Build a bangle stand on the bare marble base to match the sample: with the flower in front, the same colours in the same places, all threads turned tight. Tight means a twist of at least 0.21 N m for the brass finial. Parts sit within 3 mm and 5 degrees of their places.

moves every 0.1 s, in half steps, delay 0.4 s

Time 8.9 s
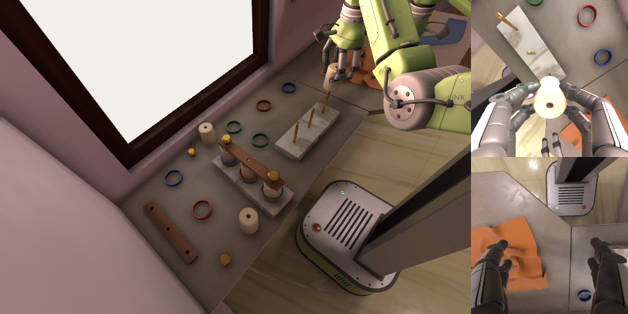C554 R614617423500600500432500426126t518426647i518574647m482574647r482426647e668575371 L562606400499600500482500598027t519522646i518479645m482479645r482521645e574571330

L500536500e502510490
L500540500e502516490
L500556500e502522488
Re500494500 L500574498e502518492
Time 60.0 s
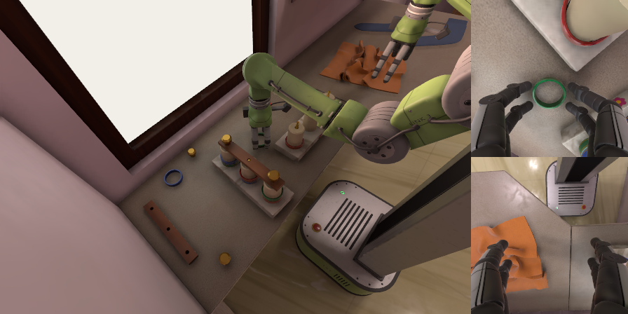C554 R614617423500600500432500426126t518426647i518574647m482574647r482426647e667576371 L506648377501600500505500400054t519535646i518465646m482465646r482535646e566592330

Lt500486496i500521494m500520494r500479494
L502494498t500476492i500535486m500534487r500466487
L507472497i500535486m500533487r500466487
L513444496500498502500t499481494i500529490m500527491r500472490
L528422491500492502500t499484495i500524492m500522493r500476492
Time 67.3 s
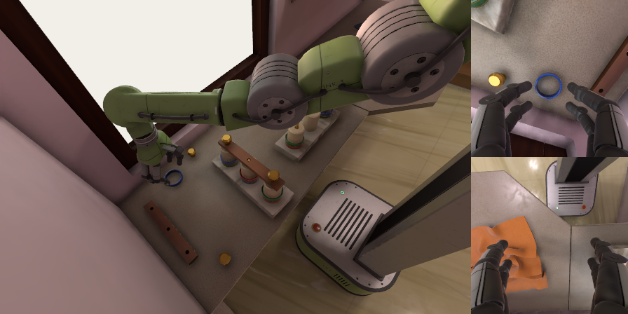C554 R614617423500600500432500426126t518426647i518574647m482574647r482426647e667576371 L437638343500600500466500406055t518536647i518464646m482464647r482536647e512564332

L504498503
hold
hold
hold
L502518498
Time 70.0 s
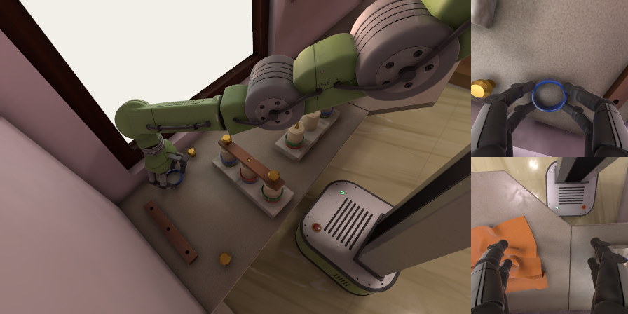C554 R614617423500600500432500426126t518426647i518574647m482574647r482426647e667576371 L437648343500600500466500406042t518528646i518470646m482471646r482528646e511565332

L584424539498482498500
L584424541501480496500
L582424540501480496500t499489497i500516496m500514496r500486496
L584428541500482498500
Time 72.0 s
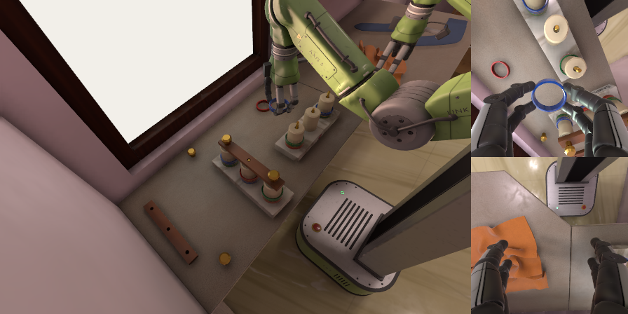C554 R614617423500600500432500426126t518426647i518574647m482574647r482426647e667576371 L523614381499600499529500404042t518528646i518470646m482471646r482528646e571579328

L527512505
L508504502
Le507462485
hold
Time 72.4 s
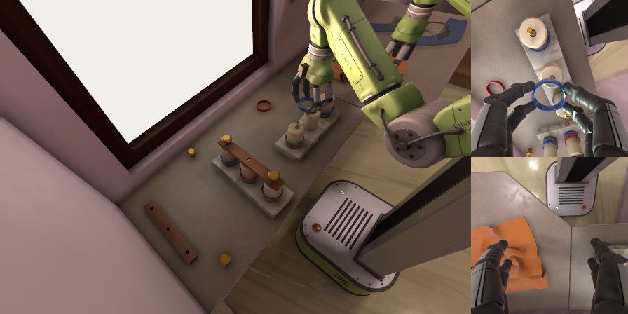C554 R614617423500600500432500426126t518426647i518574647m482574647r482426647e667576371 L544618384499600499541500409042t518528646i518470646m482471646r482528646e576584320

hold
hold
L498502500
hold
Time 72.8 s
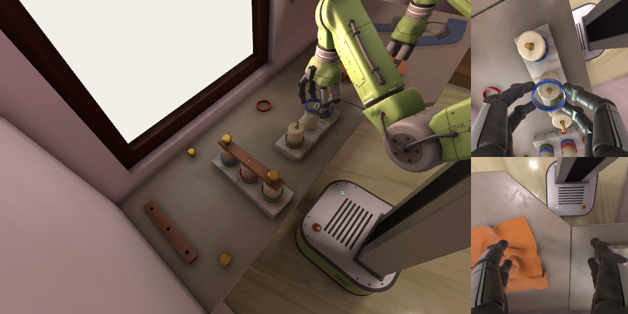C554 R614617423500600500432500426126t518426647i518574647m482574647r482426647e667576371 L548620385500600499543499410042t518528646i518470646m482471646r482528646e577585320

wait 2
L500514498502500502500
L501530496e504516489
L500542498e507512487
L500550498e507510487
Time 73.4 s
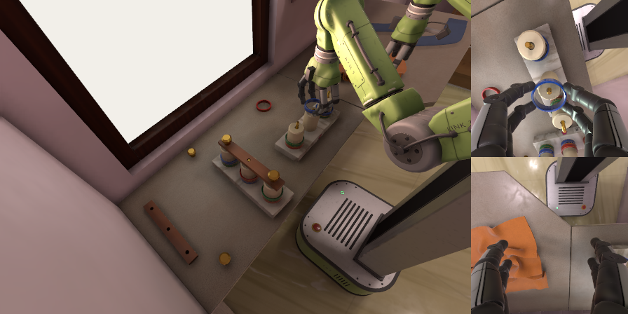C554 R614617423500600500432500426126t518426647i518574647m482574647r482426647e667576371 L547620385501600499543499410042t518528646i518470646m482471646r482528646e576585320

L500564500
L502574500
L502560500502500500500
L500538498
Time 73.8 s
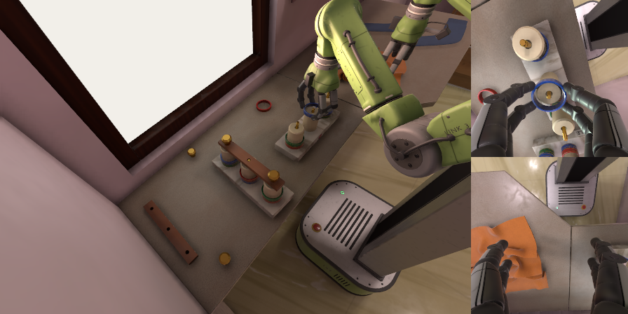C554 R614617423500600500432500426126t518426647i518574647m482574647r482426647e667576371 L547626385500600500543500410042t518528646i518470646m482471646r482528646e577587318

L500518498
L500506500t500492498i501512497m501510497r501491498
Lt500497499i500504499m500504499r500497499
L500498500t500501500i500499500m500499500r500501500
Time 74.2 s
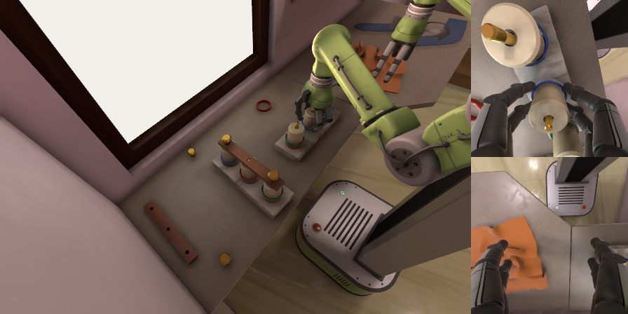C554 R614617423500600500432500427126t518426647i518574647m482574647r482426647e667576371 L548639385500600500543500410042t518528646i518470646m482471646r482528646e578592316

Lt500501500i500499500m500499500r500501500
Lt500502500i500498500m500498500r500501500
Lt500502500i500498500m500498500r500502500
Lt500505500i500495500m500495500r500506500
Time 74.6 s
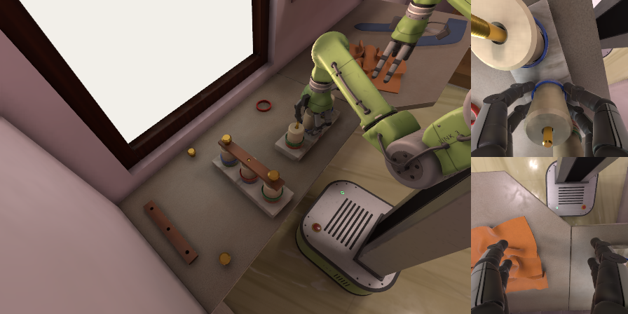C554 R614617423500600500432500426126t518426647i518574647m482574647r482426647e667576371 L548641385500600500543500410044t519529646i518469646m482470646r482529646e579592315

Lt500505500
Li500497500
Li500499500
L500484500
L500456500
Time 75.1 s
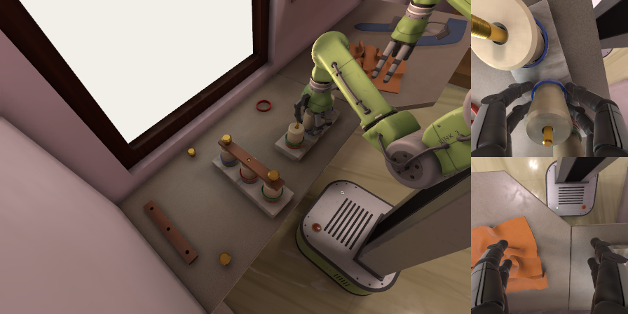C554 R614617423500600500432500426126t518426647i518574647m482574647r482426647e667576371 L548641385500600500543500410050t519532646i518466646m482467646r482532646e579592315

L500426500
L500406498
L490404508
L475416526
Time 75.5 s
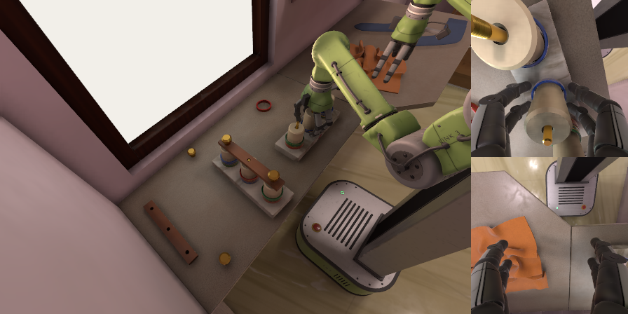C554 R614617423500600500432500426126t518426647i518574647m482574647r482426647e667576371 L548640385500600500543501410056t519536646i518464646m482464646r482536646e578592315

L455444544
L440480558
L432514564
L432536568
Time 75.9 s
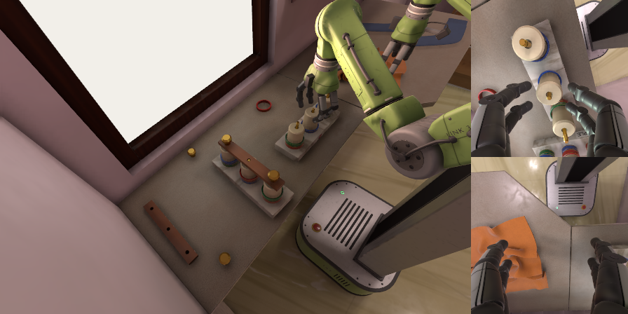C554 R614617423500600500432500426126t518426647i518574647m482574647r482426647e667576371 L547623385499600501543501410056t519536646i518464646m482464646r482536646e577586319

L432548568
L430552566
L432552564502500500500
L432550564
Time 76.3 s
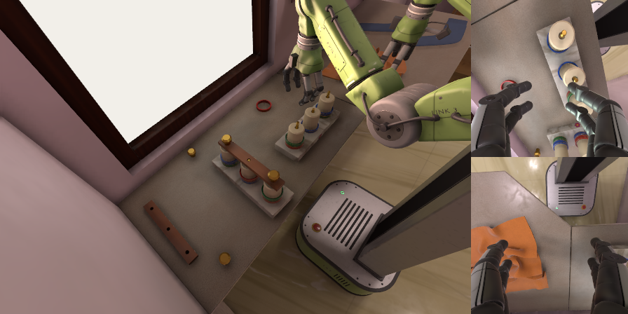C554 R614617423500600500432500426126t518426647i518574647m482574647r482426647e667576371 L536617396500600500543500410056t519536646i518464646m482464646r482536646e570582333

L442550558
L457550541
L477540522
L492520509
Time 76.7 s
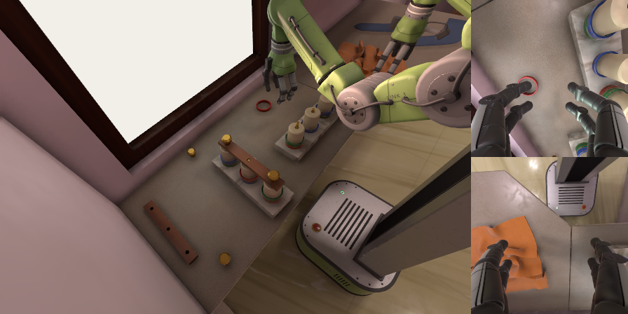C554 R614617423500600500432500426126t518426647i518574647m482574647r482426647e667576371 L522628410501600499543499410056t519536646i518464646m482464646r482536646e560586348

hold
hold
hold
L500500498
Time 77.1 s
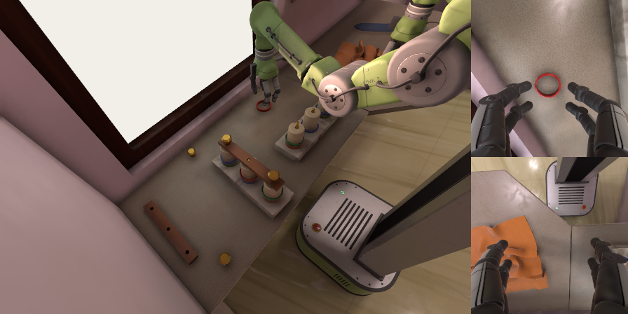C554 R614618423500600500432500426126t518426647i518574647m482574647r482426647e667576371 L512638420501600499543499410056t519536646i518464646m482464646r482536646e554585356

L500504498
L500520498
L501538496
L503546496
